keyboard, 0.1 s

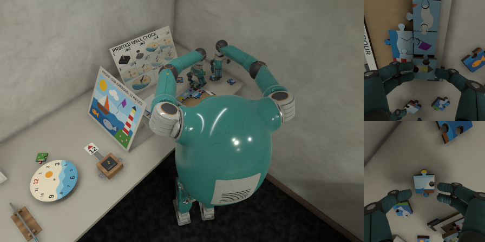R 291 1049 1191, -1 100 2, 22 2 -98, 45, tips 0 -31 130, 12 31 131, -12 31 131. L 158 1043 1087, 0 100 0, -75 0 66, 37, tips 0 28 130, 12 -27 131, -12 -27 131. Base. Camera 1077, 6 80 60, 100 -7 0

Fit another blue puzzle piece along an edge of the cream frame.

L> f2 x15
